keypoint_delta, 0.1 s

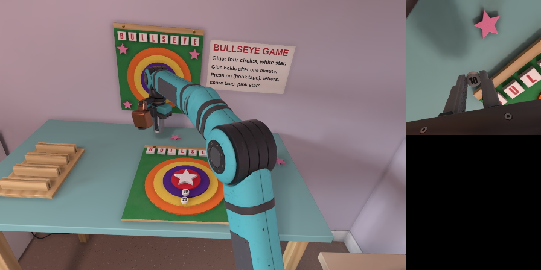R -149 533 908, 0 100 1, 86 0 -51, 22. Camera 600, 4 52 86, 100 -8 0

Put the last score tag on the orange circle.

R512465423518501487483501511
